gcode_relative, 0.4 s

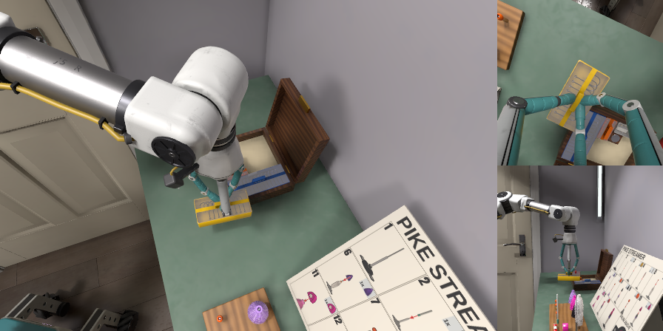R 448 -594 105, -3 1 -100, 91 42 -2, 3, tips 0 -14 198, 5 3 199, -4 3 199. Base. Camera 206 -689 645, 52 9 -85, 19 -98 1

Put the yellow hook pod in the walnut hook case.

G91 G1 X103.3 Y-6.5 Z0.2 A0.2 B1.5 C3.7 S5.1
